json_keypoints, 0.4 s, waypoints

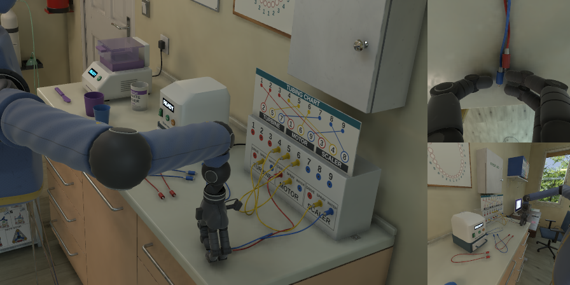R 586 -483 906, 0 0 -100, 3 -100 0, 21, tips 0 -22 159, 15 21 160, -15 21 160. Base. Camera 79 -1747 1909, 33 84 -44, 94 -34 5
{"arm": {"points": [586.2, -483.9, 1026.1, 585.6, -462.8, 906.2, 586.7, -503.8, 906.0], "thumb": [0.0, -22.5, 158.6], "index": [15.2, 20.8, 160.3], "middle": [-15.2, 21.5, 160.4]}, "base": [0.0, 0.0, 0.000]}

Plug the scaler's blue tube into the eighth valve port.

{"arm": {"points": [621.2, -484.9, 1025.6, 620.8, -463.7, 905.7, 621.8, -504.8, 905.5], "thumb": [0.0, -22.4, 158.6], "index": [15.2, 20.6, 160.4], "middle": [-15.2, 21.3, 160.4]}, "base": [-0.1, 0.0, 0.000]}
